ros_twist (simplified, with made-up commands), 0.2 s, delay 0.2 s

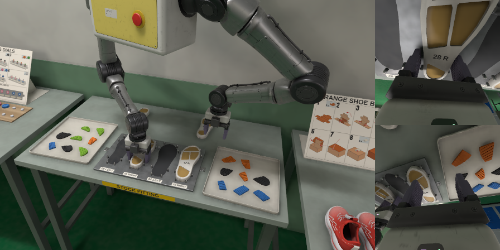R 178 -218 130, 0 1 -100, 23 -97 -1, 73. L -45 19 25, 0 0 -100, 36 -93 0, 66. Base. Camera -656 -601 767, 70 44 -55, 56 -83 5

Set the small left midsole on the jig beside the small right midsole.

right_twist: {linear: {x: 0.003, y: -0.012, z: -0.005}, angular: {x: 0.00, y: 0.00, z: -0.04}}
right_gripper: {position: 0.073}
left_twist: {linear: {x: 0.001, y: 0.000, z: 0.049}, angular: {x: 0.00, y: 0.00, z: 0.00}}
left_gripper: {position: 0.066}
cmd_vel: {linear: {x: 0.000, y: 0.000}, angular: {z: 0.00}}
